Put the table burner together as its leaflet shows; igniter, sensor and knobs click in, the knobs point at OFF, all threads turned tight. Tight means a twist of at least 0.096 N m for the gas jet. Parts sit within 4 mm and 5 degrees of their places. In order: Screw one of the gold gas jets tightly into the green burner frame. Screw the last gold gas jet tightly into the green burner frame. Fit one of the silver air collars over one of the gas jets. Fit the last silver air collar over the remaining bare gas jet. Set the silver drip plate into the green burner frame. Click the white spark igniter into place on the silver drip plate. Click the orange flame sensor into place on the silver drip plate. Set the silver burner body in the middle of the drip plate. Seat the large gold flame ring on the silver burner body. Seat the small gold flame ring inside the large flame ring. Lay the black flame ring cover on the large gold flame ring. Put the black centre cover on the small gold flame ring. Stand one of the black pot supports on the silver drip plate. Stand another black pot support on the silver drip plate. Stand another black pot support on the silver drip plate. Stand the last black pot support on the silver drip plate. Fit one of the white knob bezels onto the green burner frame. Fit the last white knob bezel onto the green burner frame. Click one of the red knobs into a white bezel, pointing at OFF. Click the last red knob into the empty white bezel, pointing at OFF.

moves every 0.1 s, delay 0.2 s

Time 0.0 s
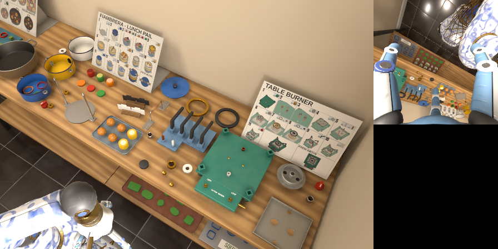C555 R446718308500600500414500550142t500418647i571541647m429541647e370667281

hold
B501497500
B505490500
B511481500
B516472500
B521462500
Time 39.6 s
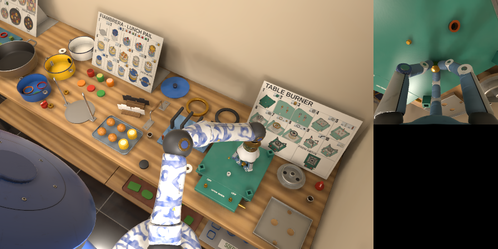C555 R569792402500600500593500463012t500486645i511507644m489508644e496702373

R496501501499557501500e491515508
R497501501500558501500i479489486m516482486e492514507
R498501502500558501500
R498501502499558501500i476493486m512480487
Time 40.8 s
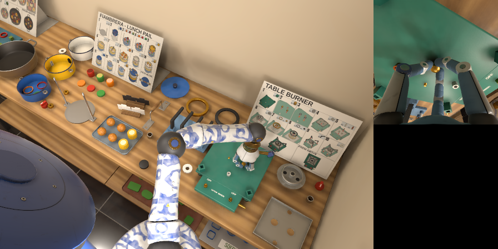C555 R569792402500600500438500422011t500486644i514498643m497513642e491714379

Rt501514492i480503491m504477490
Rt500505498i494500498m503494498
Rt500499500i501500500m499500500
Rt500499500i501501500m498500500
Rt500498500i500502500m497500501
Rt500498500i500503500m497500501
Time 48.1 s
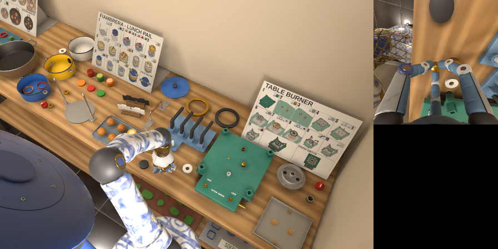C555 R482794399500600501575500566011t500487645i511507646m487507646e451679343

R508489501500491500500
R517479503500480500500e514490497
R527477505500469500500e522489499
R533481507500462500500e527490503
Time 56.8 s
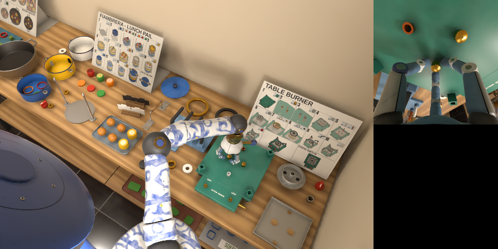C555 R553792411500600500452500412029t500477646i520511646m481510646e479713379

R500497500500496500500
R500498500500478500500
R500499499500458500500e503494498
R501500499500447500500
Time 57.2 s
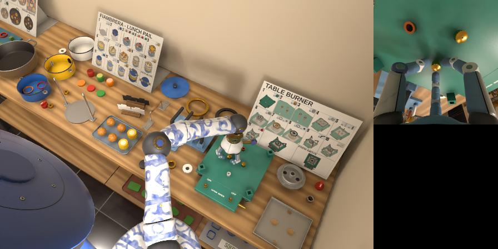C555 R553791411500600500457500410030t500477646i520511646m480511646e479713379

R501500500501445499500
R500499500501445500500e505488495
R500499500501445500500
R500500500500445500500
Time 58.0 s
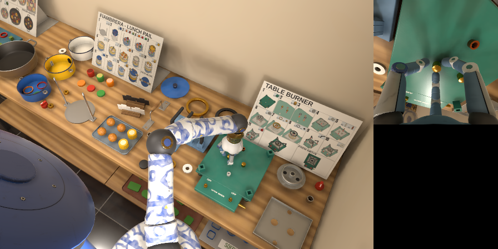C555 R554791411501600500589500454030t500477646i520511646m480511646e483704375

R501500500500445500500
R500499500500445500500
R500498500501445500500e509488493
R500499499501445500500
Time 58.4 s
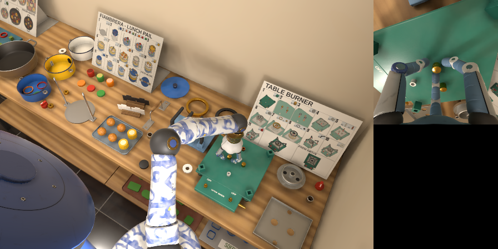C555 R553792411500600500595500531030t500477646i520511646m480511646e487699372

R501500500500446499500
R501500500500445499500
R500499500500445500500e510491493
R500499500500445500500
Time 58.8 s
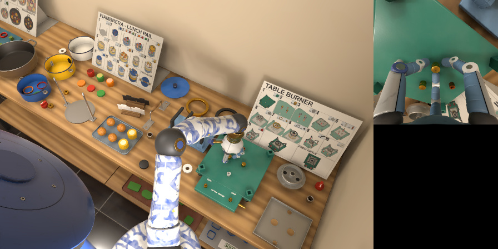C555 R554791411501600500544500590030t500477646i520511646m480511646e491694369

R500500500500445500500
R500499499501446500500e512492491
R500499499501445500500
R500499500500445500500
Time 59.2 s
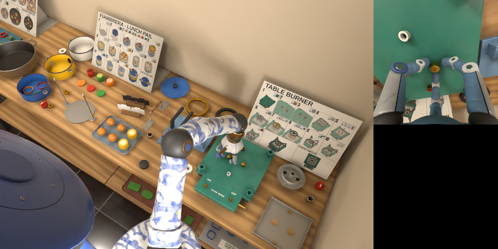C555 R554791411500600500467501594030t500477646i520511646m480511646e496690366

R501499500500449499500
R500500500500468499500
R499500500500487500500
hold
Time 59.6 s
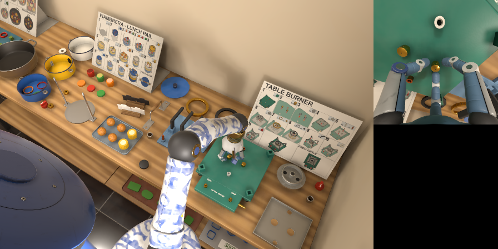C555 R554791411500600500412500547030t500477646i520511646m480511646e501687362

Rt500502500i498500500m502499500
Rt500508500i494497500m506496500
Rt500511500i490495500m510494500
Rt500508500i493496500m507496500
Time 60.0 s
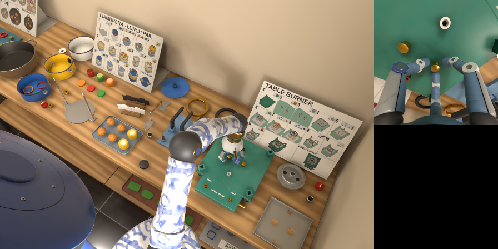C555 R553791411500600500410500543029t500478646i520511646m481511646e502687362

Rt500504498i494497497m506497497
Rt500510493i488493491m513492490
Rt500517489i480488485m522487483
Rt500516490i483490488m519489486
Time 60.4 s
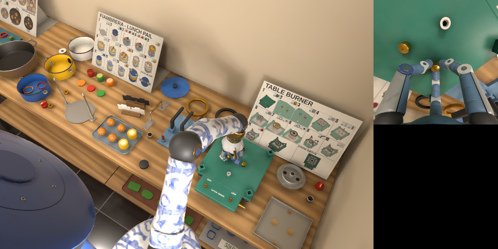C555 R553791411500600500410500543014t500484647i512507646m487508646e502687362

R500499500500504500500t500512494i488493493m514492491
R500499500500522500500e492503505
R500499500500542500500m513491491
R499499499500553500500t500512493i486493491m514490490
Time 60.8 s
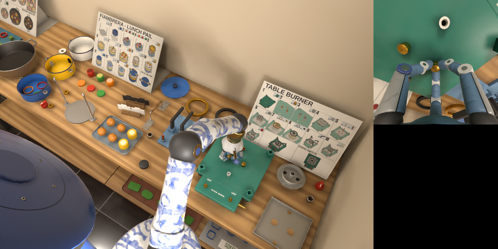C555 R553792411500600500412500548012t500485645i512506644m488507645e502687362

R499499499500555500500t500515492i484491489m517488488e486507508
R499499499500555501500t500517491i482490488m520487486
R499499500500555501500t500517490i481489487m521486484
R499499499500555501500i482489487e487510509
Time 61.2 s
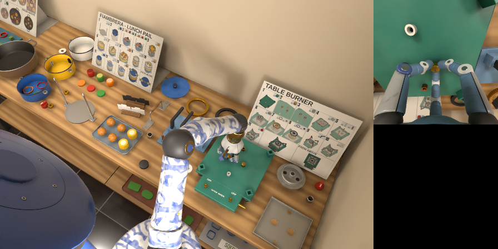C555 R554792411501600500468500595012t500486645i511507644m488507645e497690365

R499499499499555500500
R499500499499555500500
R499499499499555500500
R498500499500555501500e488511508
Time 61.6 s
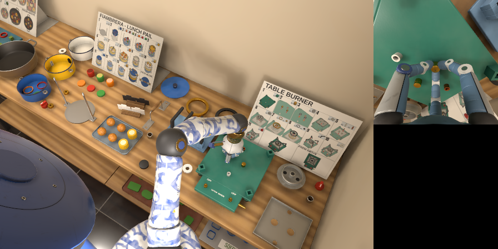C555 R554792411501600500545500589011t500486645i511507644m488507645e492694369

R498500499500555501500
R498500499499555501500
R498500499499555501500e490513508
R498500499499555500500
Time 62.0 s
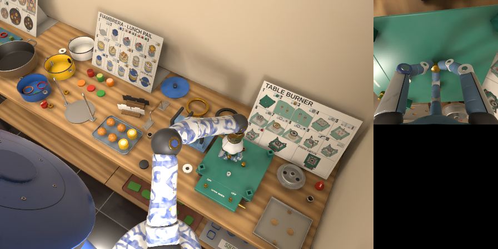C555 R554791411500600500595500530011t500486644i511507644m488508645e488698372

R498500499499555500500
R498500499499555501500e490512505
R498500500500555501500t500516491i480488487m519484485
R498500500499555500500
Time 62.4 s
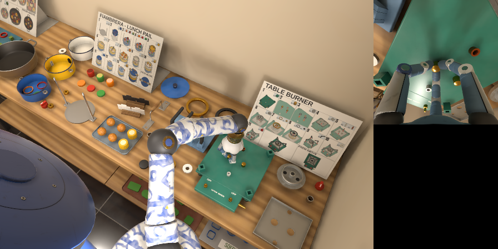C555 R554791411501600500588499453011t500486644i512507644m489508644e484703375

R498500500499555500500e492513505
R497500500499555501500
R497500500500555501500e494513505
R498501500500555501500
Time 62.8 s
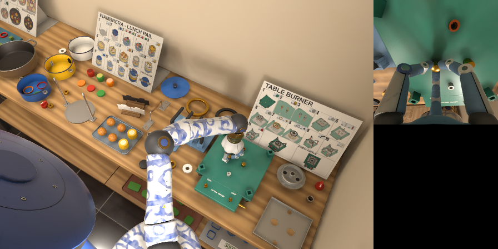C555 R554791411501600500528499404011t500486645i512507644m489507644e481708377

R498501500499551500500
R498500500499533501500
R498500500500513501500
hold
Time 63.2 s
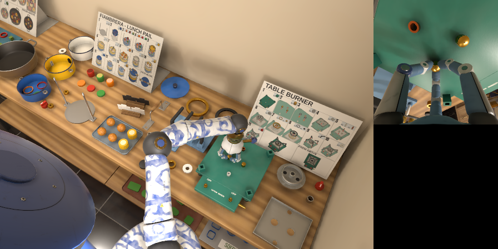C555 R554791411501600500456500410011t500486645i512506644m489507644e479713378

hold
Rt500509496i489495494m509492494
Rt500501500i499500500m501500500
Rt500499500i501500500m499500500
Rt500499500i501501500m499501500
Rt500498499i501501499m498501499
Rt500498500i501501500m497501500
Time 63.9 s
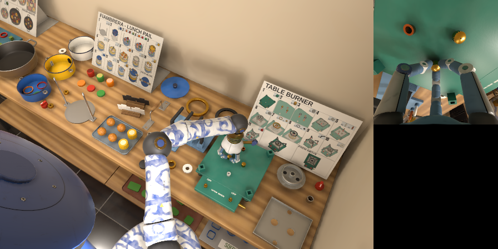C555 R554791411500600500452500412015t500484646i514507645m488508645e479713379

Rt500497499
Rt500499500i501501500m498501500
hold
hold
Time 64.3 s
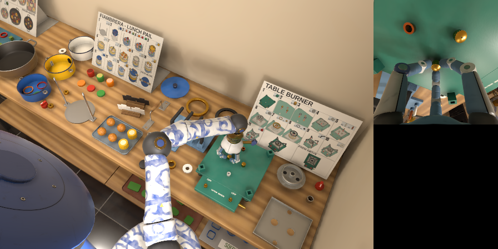C555 R553791411500600500452500412020t500481645i516508645m486509645e479713379

Rm499501500
Rt500498501i501502501m497501501
R500500500500488500500t500497501i502502502m496502502e500502501
R500500500500467500500t500497501i502503502
R500500500501451499500i502502501
R500499500501445499500t500498501m498501501e504488496
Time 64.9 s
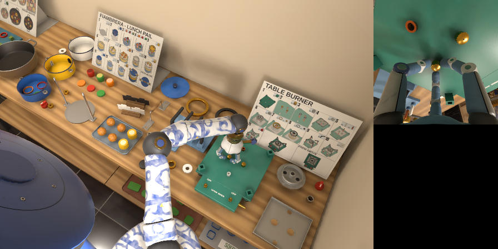C555 R553792411500600500463500407025t500479646i518510646m482510646e479713379

R500499500501444500500t500499500
R500500500500444500500t500499500
R500499499501444500500e505489495
R500499500501445499500
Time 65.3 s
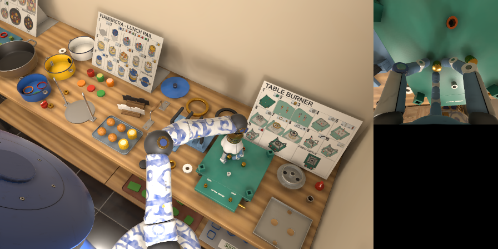C555 R553792411500600500540500408029t500477647i519511646m480512647e481709377

R500500500501445499500
R501499500500444500500
R501499500500445500500e508489494
R500499500501445500500
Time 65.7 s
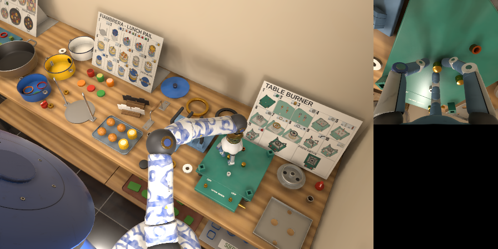C555 R553792411501600500594500465030t500477646i519511646m480512647e483704375

R500499500501445500500
R500499499500445500500e509489493
R501499500500444499500
R500500500501444499500
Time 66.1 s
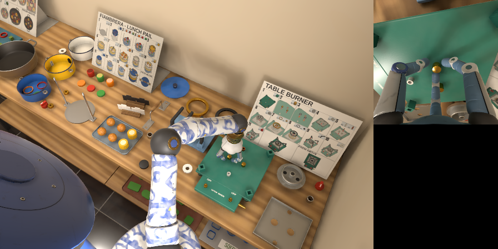C555 R554791411500600500591500542030t500477646i519511646m480512647e487698372

R500499500501445500500e511490493
R500499500500445500500
R500499500500445500500
R501499500500445500500
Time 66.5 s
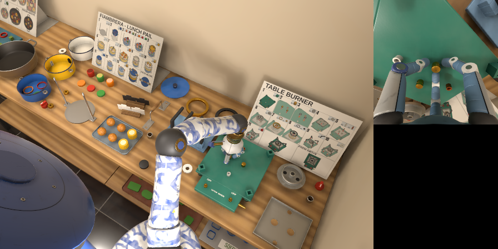C555 R553792411500600500532500595030t500477646i519511646m480512647e491694369

R501499500500445500500e511492492
R500500500501444499500
R500500500501444499500
R501499499500445500500e511494492
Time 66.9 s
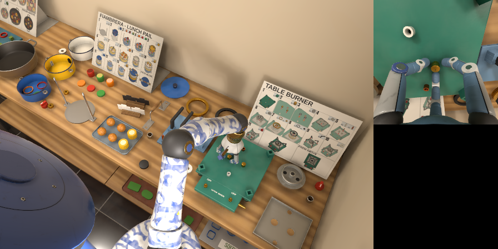C555 R554792411500600500455500589030t500477646i519511646m480512647e497690365

R500499500500457500500
R500499500500478500500
hold
R500500500
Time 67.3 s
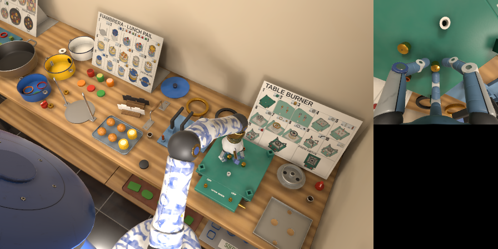C555 R553792411500600500409500540030t500477646i519511646m480512647e501688362

Rt500505500i496497500m505497500
Rt500511500i491495500m510494500
Rt500505500i497498500m504498499
Rt500506497i491495496m509495495
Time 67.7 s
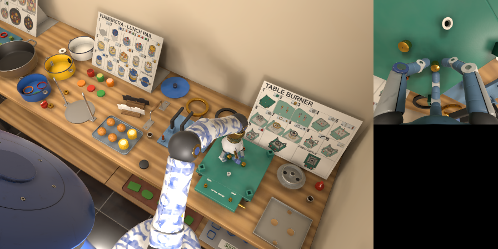C555 R553791411500600500408500539026t500479647i518510647m482511647e502687362

Rt500512493i484491490m516491490
Rt500514492i483490489m517490489
R500499500500512500500t500513494i485491491m516491491
R500499499500533500500
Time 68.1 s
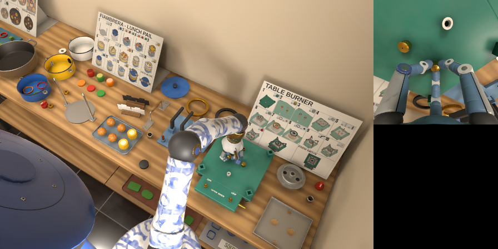C555 R553792411500600500408500539012t500485645i512507645m488507645e502687362

R500499499500549500500
R499500500500555500500t500514493i483491489m517489489e485507509
R499500500499555501500t500516491i480489487m520487486
R499500500499555501500t500518490i478488485m522486484
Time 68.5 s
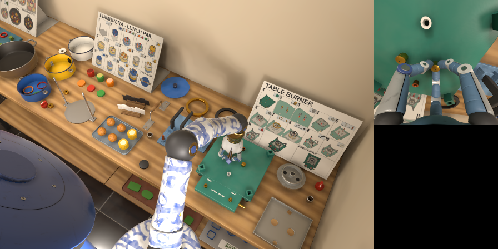C555 R554792411500600500438500579012t500486645i512506645m488508645e500688363

R499500499500555500500e486509509
R499500499500556500500i479488485
R499500499500556501500
R499500499500555501500e488511508
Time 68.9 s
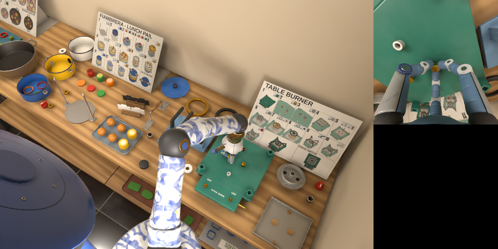C555 R554792411501600500514500599011t500486645i511507645m488507645e494692367

R498500499499556500500
R498500500499556500500
R498501499499555501500
R498501499500555501500e490513508
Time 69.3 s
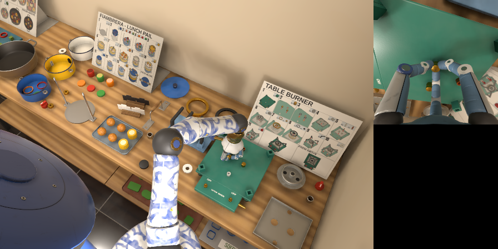C555 R554792411501600500581499559011t500487645i511507645m488508645e489697371

R498501500500555501500
R498501500499555500500i478487485m521484484
R498501499499555501500e491514507
R498501499499556501500
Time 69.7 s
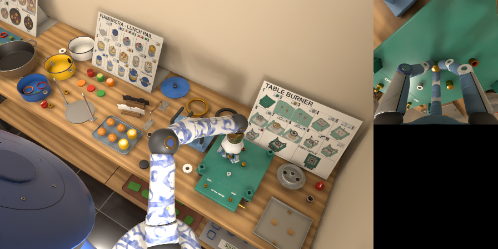C555 R554791411500600500599500483011t500487645i511507645m489508645e485701374

R498501499500556501500
R498501500499556500500e492513505
R497501500499556500500
R498501500499555501500e493513505
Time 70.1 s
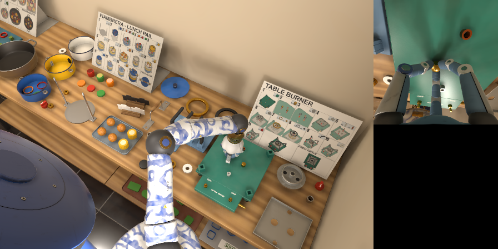C555 R554791411500600500556500417011t500486645i512507645m489508645e482706376

R498501500500555501500
R498502500499556501500
R498501500499544501500e496510503
R498501500500522500500
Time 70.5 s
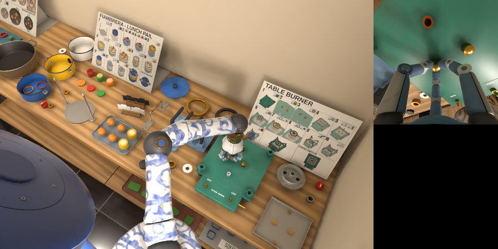C555 R554791411501600500480500402011t500486645i512506645m489507645e480712378

R498501500500506500500
hold
hold
Rt500509495i488494493m510492493
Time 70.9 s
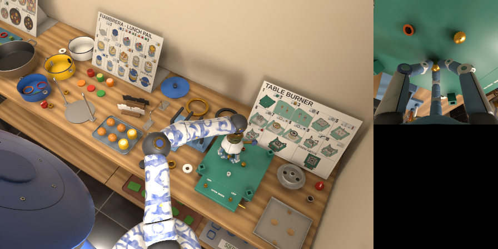C555 R554791411501600500451500413011t500486645i512506645m489507645e478714379

Rt500499500i499500500m501500500
Ri501500500m499500500
Rt500499500i501501500m499501500
Rt500499500i501501500m498501500
Rt500498500i501502500m497501500
Rt500495500i504504500m494503501
Rt500495500i504504500m494503501
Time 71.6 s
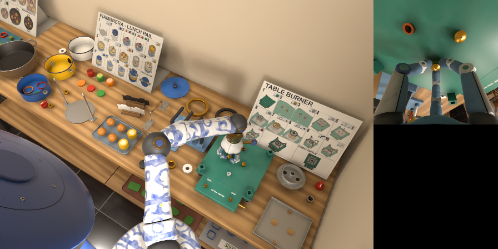C555 R553791411501600500452500412017t500482646i516507646m488508645e478714379

Ri504504501
Ri502502501m497501501
hold
hold
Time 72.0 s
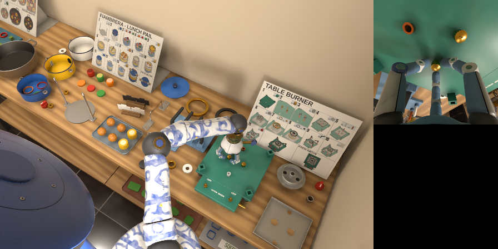C555 R553792411500600500452500412029t500477646i520512646m482511646e478714379

R500500500500488500500
R500500500501466500500m499500500
R500500500501450500500t500500501e504490496
R500499499500444500500
R500499500500443500500e505490496
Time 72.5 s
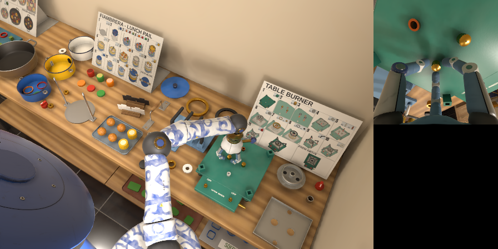C555 R553792411500600500472500404030t500477646i520512646m481511647e479712378

R500499500501443500500
R500500500501443500500
R500500500501444500500e506488495
R501499500501444500500
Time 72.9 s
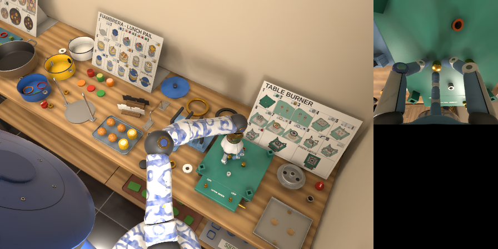C555 R553792411500600500550500414030t500477647i520512646m480511647e481708377

R500499500501443499500
R500499499501443499500e507488494
R500499500500443500500
R501499500500443500500
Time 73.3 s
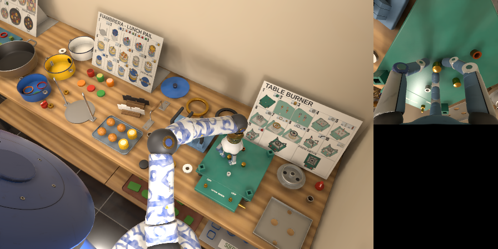C555 R553792411500600500597500478030t500477647i520512646m480511647e484702374

R500499500501444500500e510489493
R500499500501444500500
R500500500500443499500
R501499500500444499500
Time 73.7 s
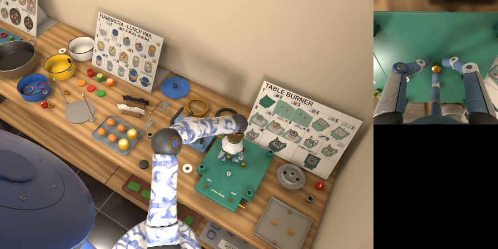C555 R553792411500600500583500556030t500477647i520512646m480511647e488697371

R500499499500444500500e511490492
R500499500500443500500
R501499500501443500500
R501499500501444500500e512492492
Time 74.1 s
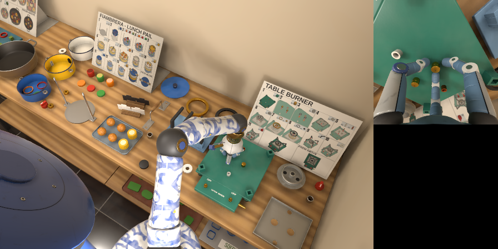C555 R553792411500600500516500599030t500477647i520512646m480511647e493693368

R500499499500444499500
R499500500500444499500
R501500500500443500500
R501499500500456500500
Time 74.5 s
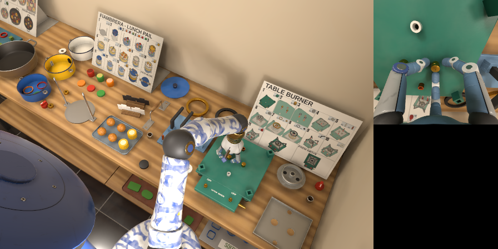C555 R553792411500600500439500579030t500477647i520512646m480511647e498689365

R500499500500477500500
hold
hold
Rt500507500i496497500m505498500
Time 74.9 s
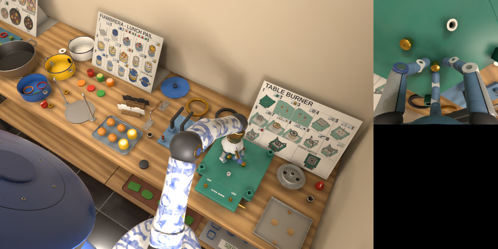C555 R553792411500600500405500530030t500477647i520512646m480511647e503687362

Rt500512500i491494500m510495500
Rt500506500i490494500m510495500
Ri495498500m505497500
Rt500504499m502499499
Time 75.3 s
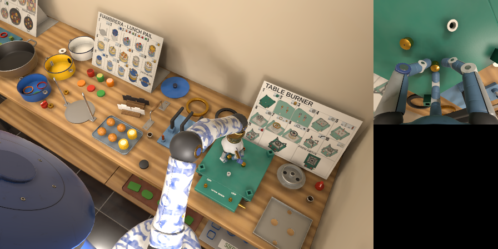C555 R553792411500600500404500529021t500483647i517510647m484510647e503687362

Rt500512495i491495495m511494494
Rt500519491i482490489m519489488
Rt500521489i479487485m523486484
R499500500500512500500t500519489i481488486m521487485e494502504
R499500500500534500500t500518490i482489487m520487486
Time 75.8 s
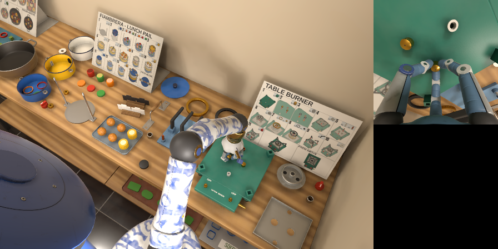C555 R554792411500600499404500530013t500486647i512507646m487508647e503687362

R499500500500550500500t500517491i483490489m519488487
R499500500500556500500t500518491i481490488m520487487e486507509
R499500500500558501500t500519490i480490487m520486486
R499500500500557501500
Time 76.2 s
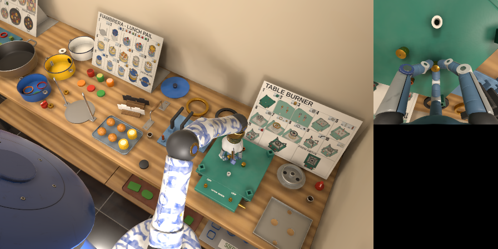C555 R554792411501600500424501565012t500486647i512506646m488508646e500688364

R499500500500557501500e486510509
R499500500499557500500
R499500500499557500500
R499500500500557500500e488511508
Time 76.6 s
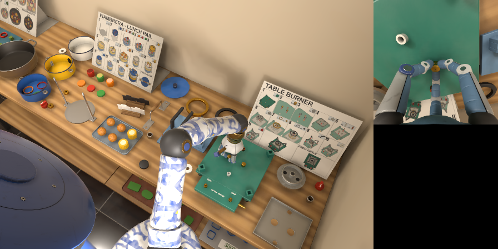C555 R554792411500600500496500600012t500486647i512506646m488508646e494692367

R499500500500556501500
R498501500500556501500
R498501500500557500500e488512508
R499501500499557500500
